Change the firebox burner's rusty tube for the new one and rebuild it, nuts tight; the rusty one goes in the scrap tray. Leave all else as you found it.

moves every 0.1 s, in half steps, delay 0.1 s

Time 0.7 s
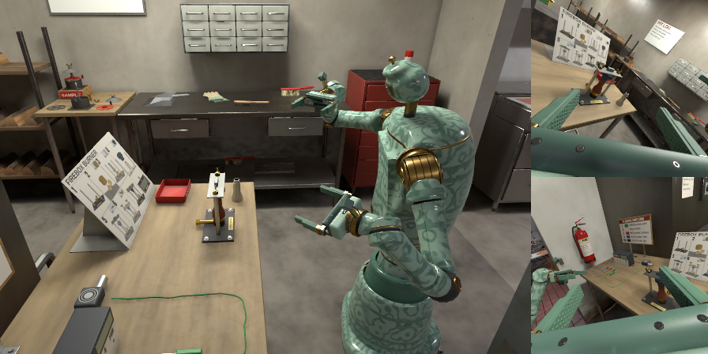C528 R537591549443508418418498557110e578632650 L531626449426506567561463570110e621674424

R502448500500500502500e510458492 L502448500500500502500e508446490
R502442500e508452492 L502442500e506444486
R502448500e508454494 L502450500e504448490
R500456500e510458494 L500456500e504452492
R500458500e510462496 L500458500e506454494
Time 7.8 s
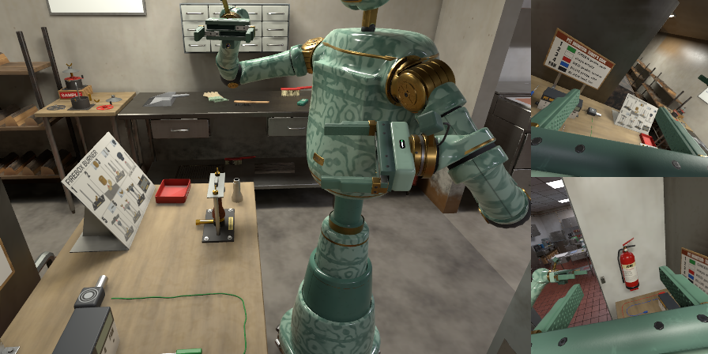C528 R476524464497508400400498503110e468567573 L525558377402506516513463592110e626598403

hold
E488508
E462527
E428552
E398573
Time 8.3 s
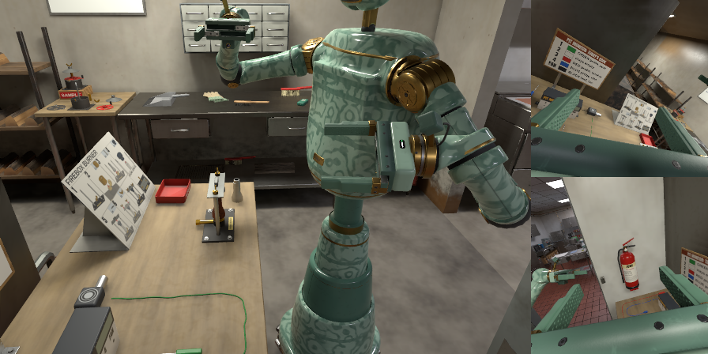C528 R476524464497508400400498503110e468567573 L525558377402506516513463592110e626598403

E383584
E386582
E408566
E443541
hold
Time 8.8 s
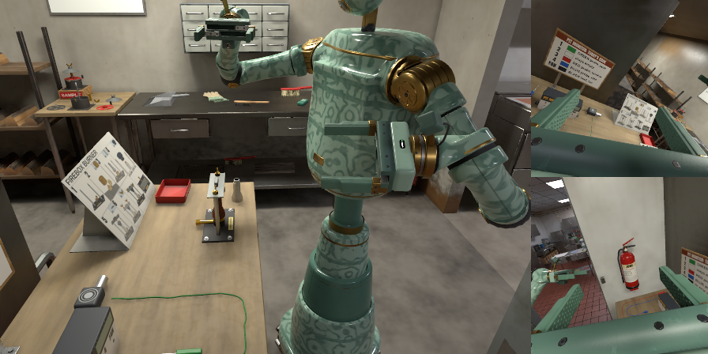C528 R476524464497508400400498503110e468567573 L525558377402506516513463592110e626598403

hold
hold
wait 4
R502500500
R506500499498496500500
R514498500496492501500
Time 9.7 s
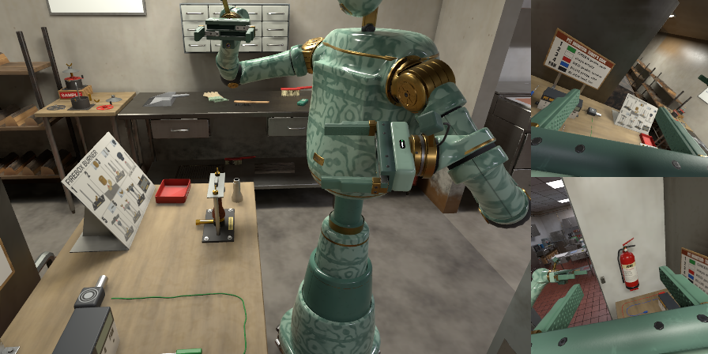C528 R476524464497508400400498503110e468567573 L525558377402506516513463592110e626598403

R518496500494488501500e502506502
R524496499490486501500e503506506
R526494501488484502500e503510508
R531492502484480500500e505514505
R531486504482480498500e505516507
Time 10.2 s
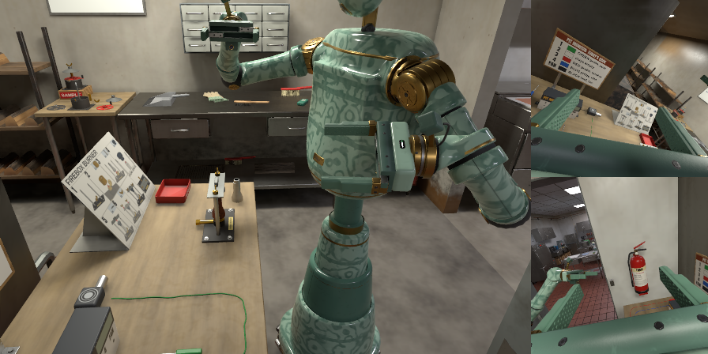C528 R481523464507502400400497493110e469569574 L525558377402506516513463592110e626598403

R529482506477480497500e507518507
R526476511473482495500e507522511
R518472516468484490500e509524509
R508468519464488486500e511528509
R493466523462494483500e511526511
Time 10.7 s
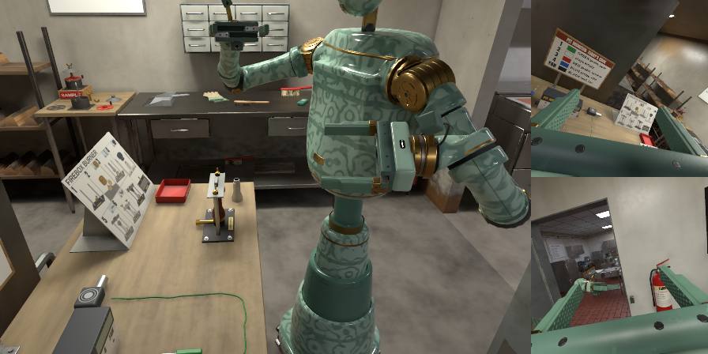C528 R488518466523480405403498477110e471574576 L525558377402506516513463592110e626598403

R475468525461502479500e514528512
R457472528463510475500e514528512
R437480528464518468500e516530512
R415496527469526464500e516528512
R395518527477536459500e518530514
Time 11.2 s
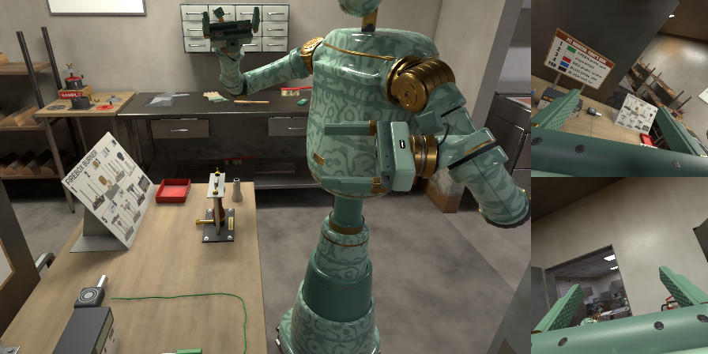C528 R479511473512446416403510479110e474580579 L525558377402506516513463592110e626598403

R380546525488544455500e520530516
R374576524502550453500e520530516
R376606524514554450500e520528516
R384638523528554448500e520526516
R398666525542550448500e522524517
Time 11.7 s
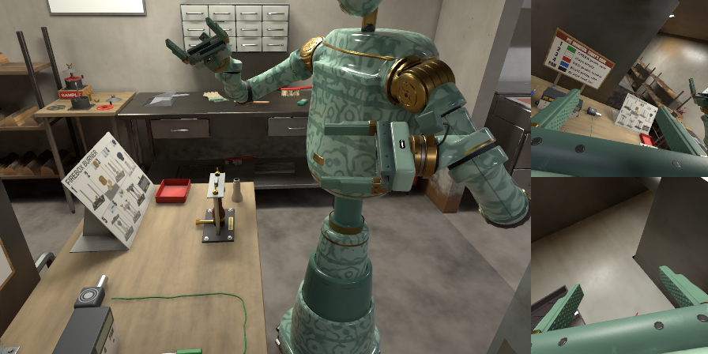C528 R449525479459447426413547515110e479588584 L525558377402506516513463592110e626598403

R419688530554542449500e522522517
R446700535562534448500e520520518
R473702542568526445500e516514514
R498690547568516445500e510506515
R517674552563508444500e506500513
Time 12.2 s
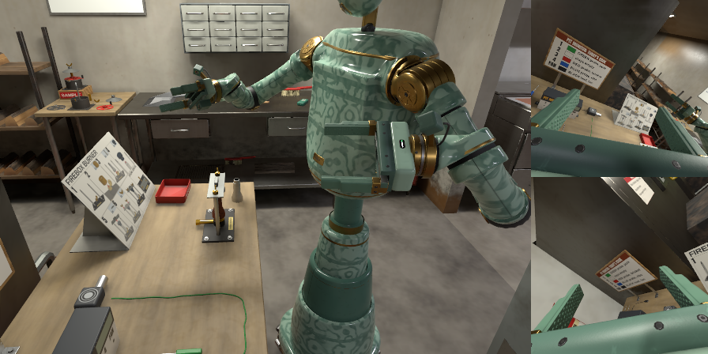C528 R431572487423509437452557567110e484593588 L525558377402506516513463592110e626598403

R529652555557504444500e500494512
R538628558550502445500e495488511
R540602559542502446500
R542578559536502449500
R542558559532504452500
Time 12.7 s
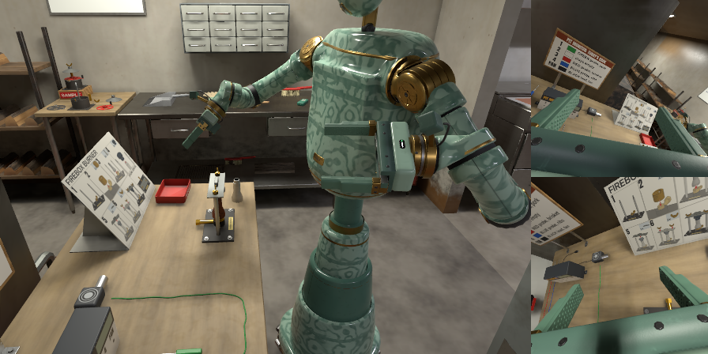C528 R438610501440569459477534591110e485592592 L525558377402506516513463592110e626598403

R540544557529504456500
R537530554525504461500
R535520550524504463500
R534512546522504465500
R532506542518502469500e490482503
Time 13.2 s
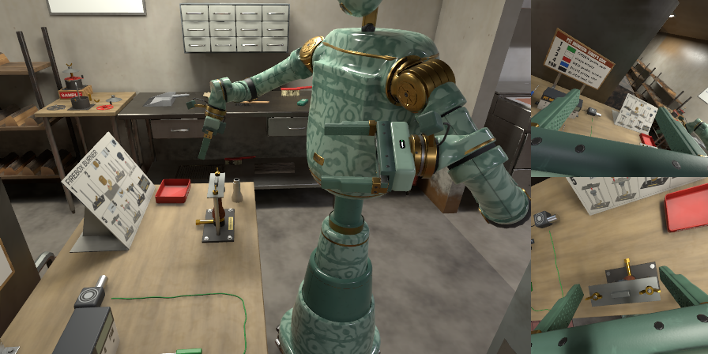C528 R448621515470594481488516598110e482586595 L525558377402506516513463592110e626598403

R527502539517502474500e495486505
R524498533513502478500e494486503
R522496527512500480500e494484503
R517496524510500483500e494488503
R512494519508500487500e496490502
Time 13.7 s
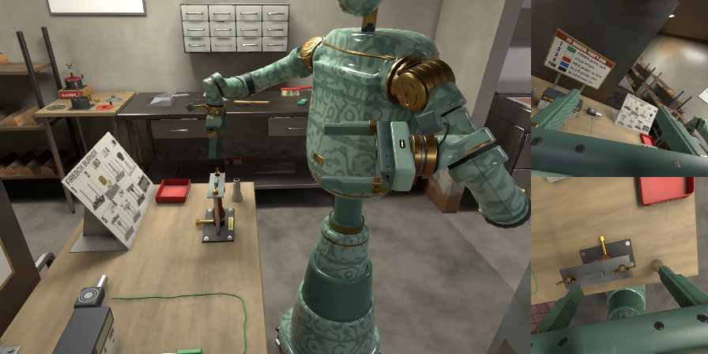C528 R455623525492600495491504599110e480582596 L525558377402506516513463592110e626598403

R510496515505500491500
R507496509503500494500
R505498505
R502498502502500498500
hold
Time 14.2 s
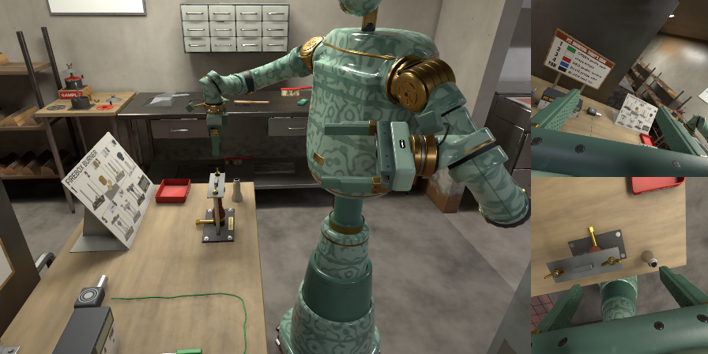C528 R457622529500600500491500600110e480580597 L525558377402506516513463592110e626598403

hold
hold
R500476500
R502450500
R508432503
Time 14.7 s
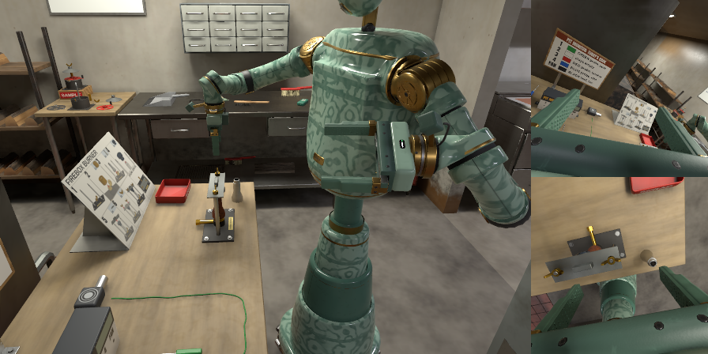C528 R457620529500600500490500600110e479578597 L525558377402506516513463592110e626598403

R519440506500500500460
R521498507500500500460
R517562506500500500460
R509600505500500498460e531568504
R504604501500500500460e534572500
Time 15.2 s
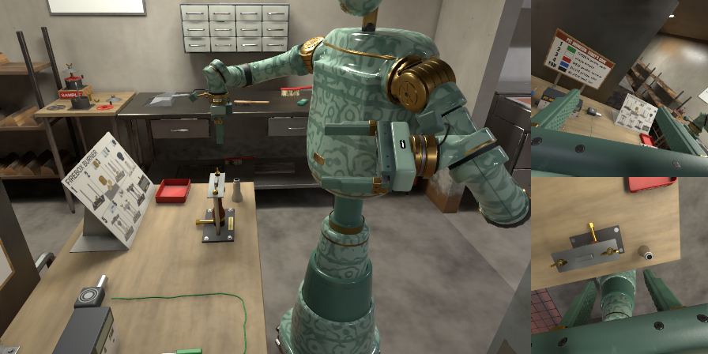C528 R461616530500600500490500600068e479575599 L526558377402506516513463592110e626598403

R502600502500500500462
R502592502
R500572500
R498552500
R480526503
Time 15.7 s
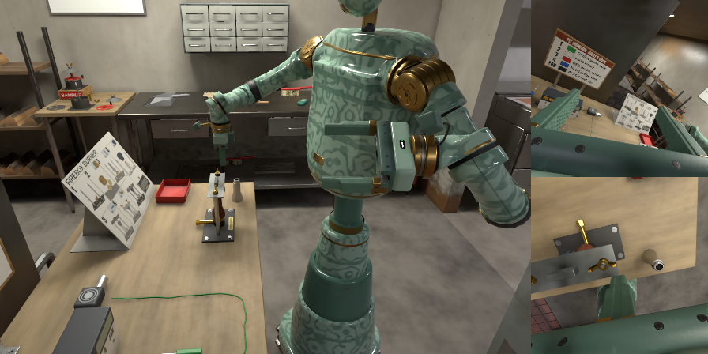C528 R461640530501600500491500600000e486590598 L525558377402506516513463592110e626598403

R462510505
R453500498
R454498490
R466498472
R485500458
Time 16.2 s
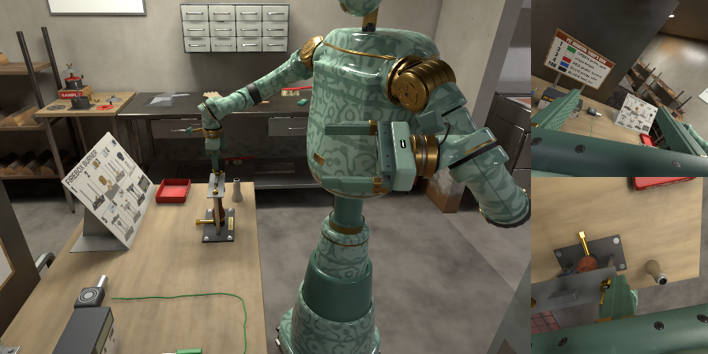C528 R453643529500600500490500600000e485591594 L526558377402506516513463592110e626598403

R502498449
R514498452
R530498466
R542500485e508512501
R549500502
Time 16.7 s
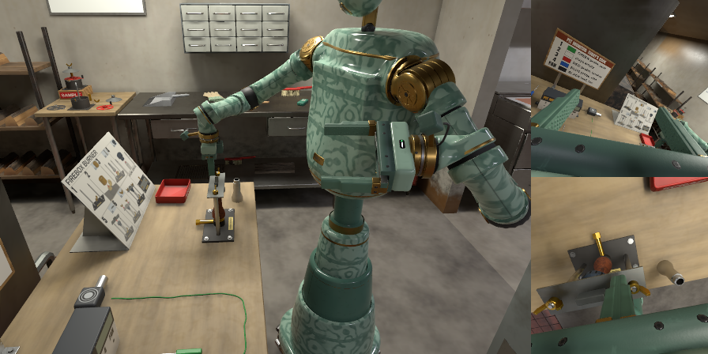C528 R454643519500600500490500600000e483593585 L525558377402506516513463592110e626598403

R550500512
R536500528
R515500542
R498500551
R488500550
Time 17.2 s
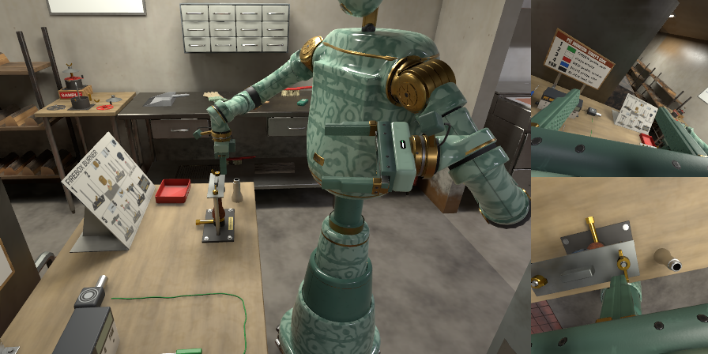C528 R463643523500600500490500600000e486593592 L526558377402506516513463592110e626598403

R472498536
R458498517
R449498498
R452500486
R466500472
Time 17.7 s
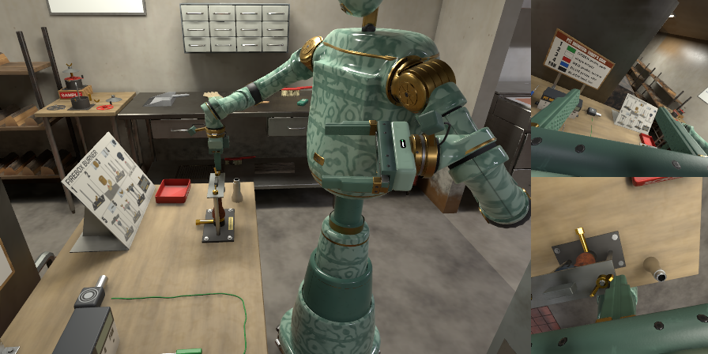C528 R455643530501600500490500600000e486591596 L526558377402506516513463592110e626598403

R487500459
R502498451
R514498452
R530498464
R542498485e508512501
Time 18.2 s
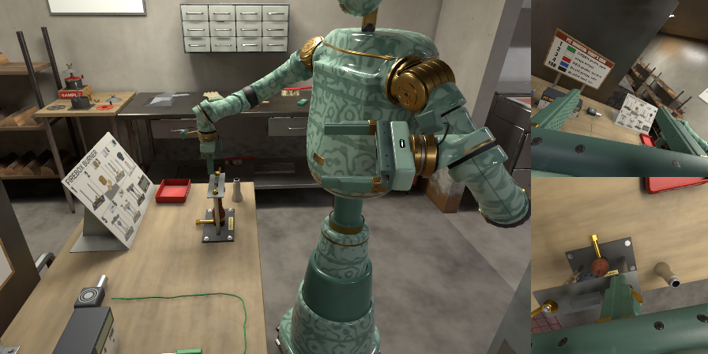C528 R452643520500600500490500600000e483592586 L525558377402506516513463592110e626598403

R551500502
R550500514
R536500528
R515500542
R498500551
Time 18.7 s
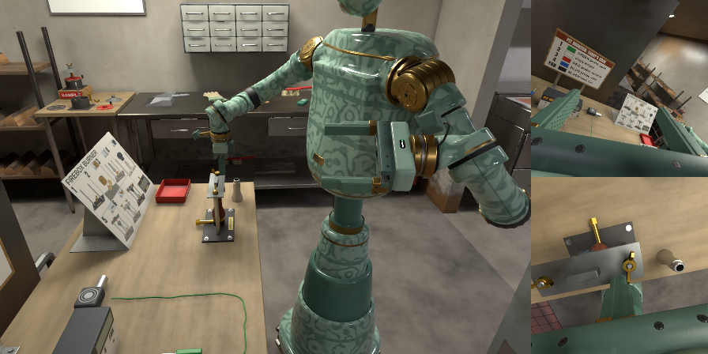C528 R463643521500600500490500600000e485594590 L526558377402506516513463592110e626598402

R488500550
R472498536
R458498517
R449498498
R452500486
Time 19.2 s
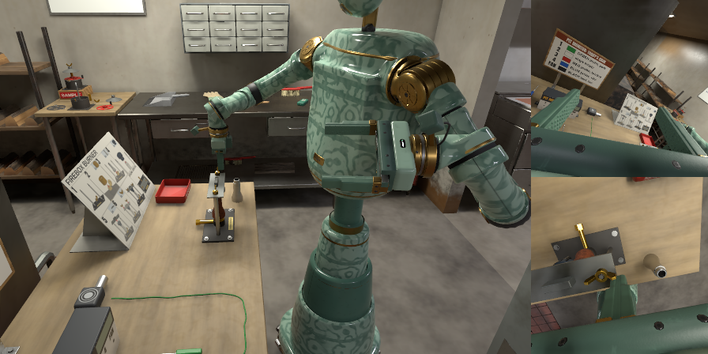C528 R458643530500600500490500600000e487591597 L526558377402506516513463592110e626598402

R466500472
R487500459
R502498451
R512498452
R528498464
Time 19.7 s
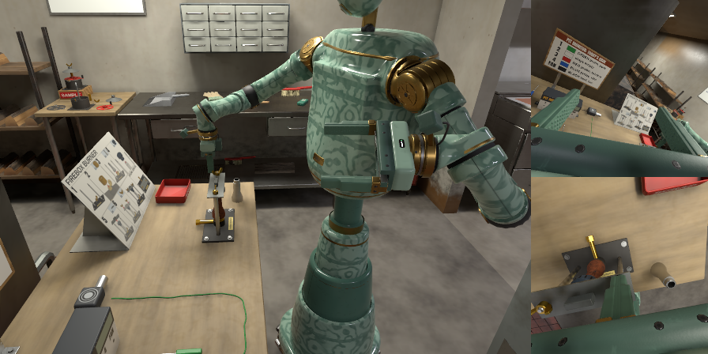C528 R451643523500600500490500600000e483592588 L525558378402506516513463592110e626598403

R542498485
R551500502e514510516
R550500514
R536500528
R517500538
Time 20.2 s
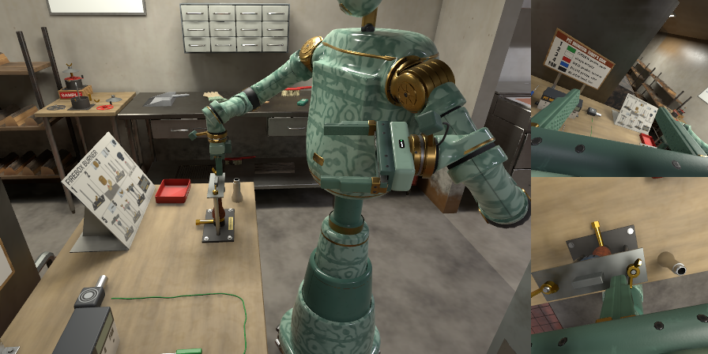C528 R461643519500600500490500600000e484594588 L525558377402506516513463592110e626598403

R504500530
R502500516
hold
hold
R494498519
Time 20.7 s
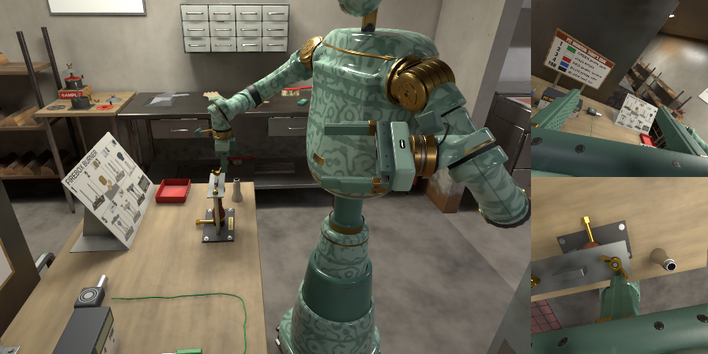C528 R463643525500600500490500600000e486593594 L525558377402506516513463592110e626598403

R484498536
R470498534
R458498517
R452498500
R452498488
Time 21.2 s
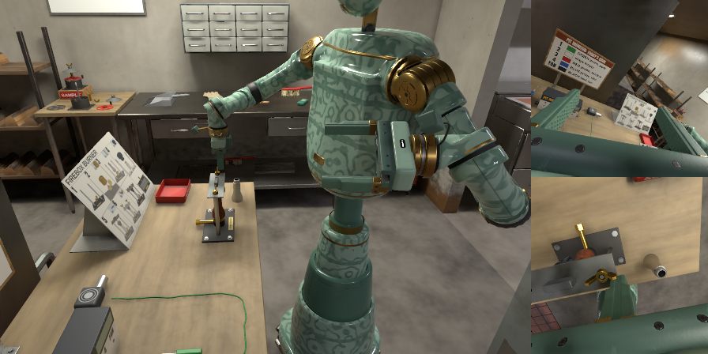C528 R458643530500600500490500600000e486591597 L526558378402506516513463592110e626598403

R466498472
R485500460
R502500451
R514498452
R530498466
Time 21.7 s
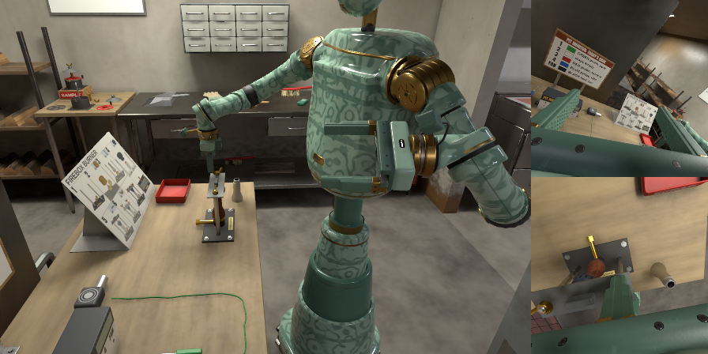C528 R451642523500600500490500600000e483592588 L525558378402506516513463592110e626598403

R542500485
R551500502
R550500512e515508522
R534500528
R515498540
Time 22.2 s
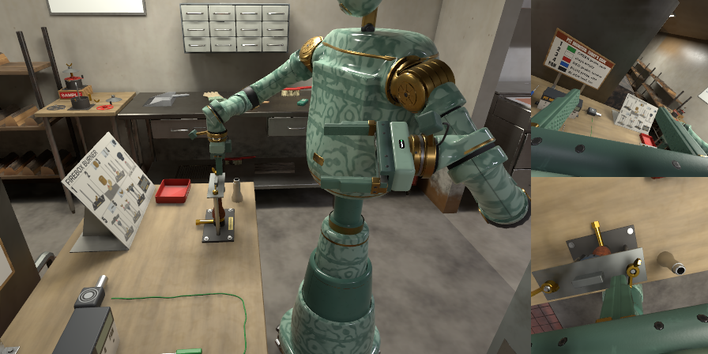C528 R461642520500600500490500600000e484593589 L525558377402506516513463592110e626598403

R498500551
R488500550
R472500536
R458498517
R452498500
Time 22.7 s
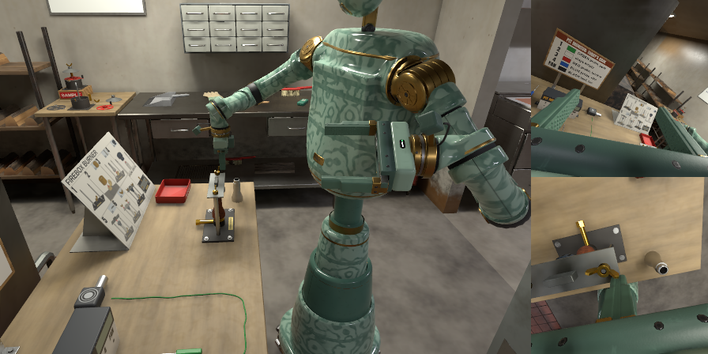C528 R460642530500600500490500600000e487591597 L526558377402506516513463592110e626598403

R454498488
R467500482
R484496482
R492476487
R499460494500500502536
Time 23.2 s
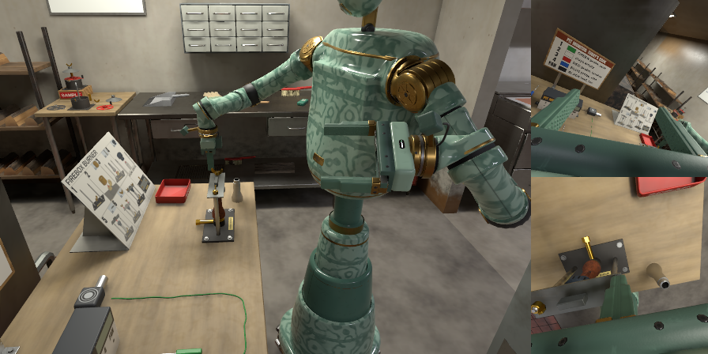C528 R451642527500600500490500600000e484591592 L525558377402506516513463592110e626598403

R523468491
R547494486
R539524489
R517542494
R504540498e515526494
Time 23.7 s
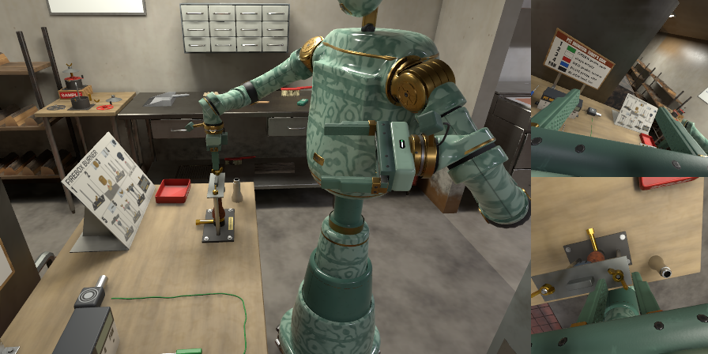C528 R456639525499600500490500600036e483589592 L526558377402506516513463592110e626598403

R500526502e512518497
R500510502
R500502500
hold
R500500500500500500464
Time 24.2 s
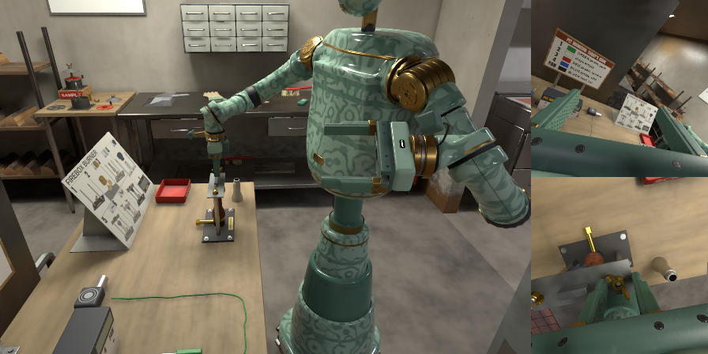C528 R457645524500600500490500600036e485593591 L525558377402506516513463592110e626598403

hold
hold
hold
R500500502500498500500
R500498502500484500500
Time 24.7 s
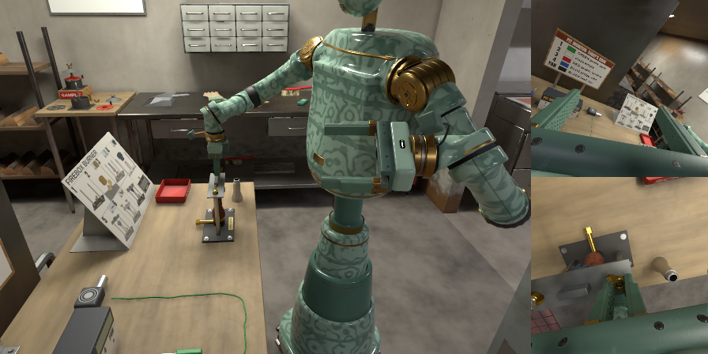C528 R457645524500600500490500600016e485593591 L525558377402506516513463592110e626598403

R500496502500470500500
R500492502500462500500
R500490500500462500500
R502492500500476500500
hold
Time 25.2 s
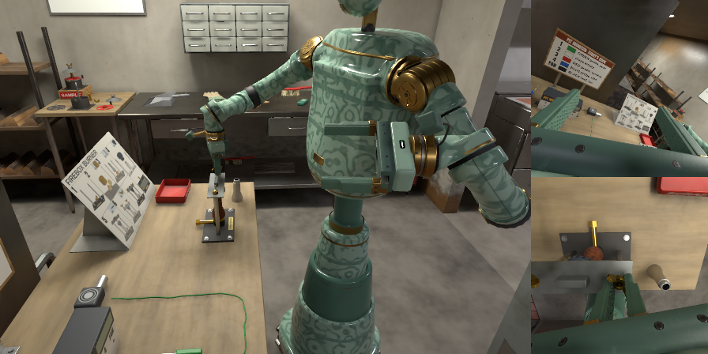C528 R457643524500600500466500594016e485593592 L525558377402506516513463592110e626598403

hold
hold
R496484513
R491474527
R483492557
